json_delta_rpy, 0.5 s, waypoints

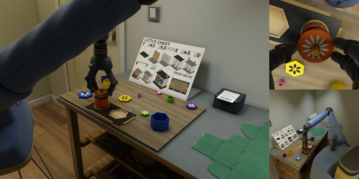R 497 40 106, 0 1 -100, -66 75 1, 66, tips 0 -43 177, 15 45 178, -15 45 178. Base. Camera 300 -876 545, 33 84 -42, 93 -36 2

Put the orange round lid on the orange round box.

{"arm": {"position": {"x": -4.4, "y": -5.4, "z": -13.3}, "rotation": {"roll": 0.0, "pitch": 0.1, "yaw": 0.0}, "grip": 0.34, "thumb": {"thumb_x": 0.0, "thumb_y": 2.8, "thumb_z": -0.3}, "index": {"index_x": 0.0, "index_y": -2.6, "index_z": -0.3}, "middle": {"middle_x": 0.0, "middle_y": -2.5, "middle_z": -0.3}}, "base": {"forward": -0.1, "left": 0.0, "turn_left": 0.0}}
